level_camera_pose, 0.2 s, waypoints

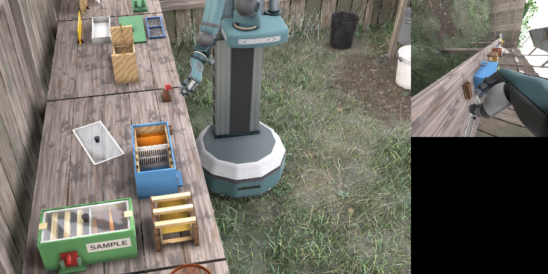R -111 1104 1721, -68 72 -16, 23 0 -97, 26, tips 15 26 125, 21 67 126, 4 68 125. Base. Camera 1222, -1 62 79, 100 1 0
R472776680432572484523500403026t500500500i500500500m500500500 B500500500

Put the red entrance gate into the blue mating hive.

B445500497
